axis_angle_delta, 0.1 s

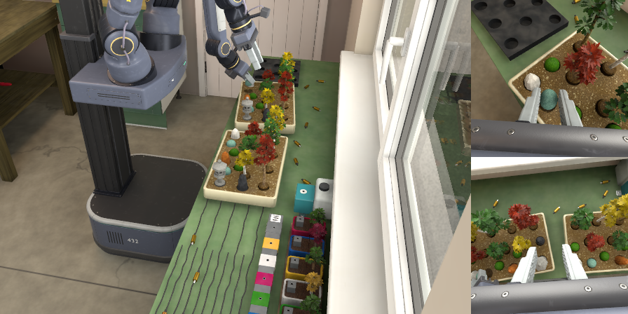R 477 -103 280, 42 0 -91, 0 -100 0, 37. L 409 133 95, 41 50 -76, 77 -64 0, 26. Base. Camera 676 -1444 917, -16 78 -60, 98 20 1

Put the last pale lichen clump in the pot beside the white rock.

right position: 0.0 0.1 -0.1; rotation: -1.00 -0.04 -0.05 0.1
left position: 0.1 0.0 0.0; gripper: 2.5
base: 0.0 0.0 0.0
